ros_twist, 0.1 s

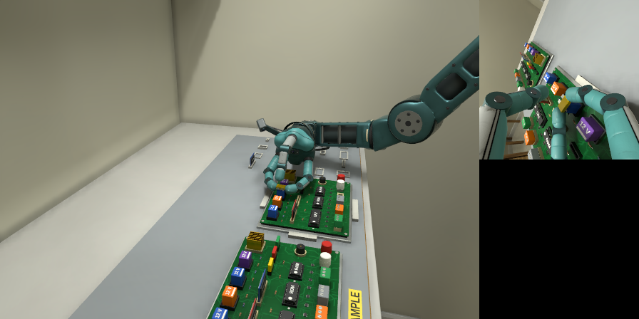R 449 223 57, -27 87 -42, 13 -40 -91, 24, tips 0 -24 153, 16 9 151, -16 9 151. Base. Camera 77 787 388, 60 -70 -38, -76 -65 0

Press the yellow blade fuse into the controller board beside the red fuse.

twist: {linear: {x: 0.000, y: 0.000, z: 0.000}, angular: {x: 0.00, y: 0.00, z: 0.00}}
gripper: {position: 0.009}
thumb: {thumb_x: 0.000, thumb_y: 0.000, thumb_z: 0.000}
index: {index_x: 0.000, index_y: 0.000, index_z: 0.000}
middle: {middle_x: 0.000, middle_y: 0.000, middle_z: 0.000}
cmd_vel: {linear: {x: 0.000, y: 0.000}, angular: {z: 0.00}}
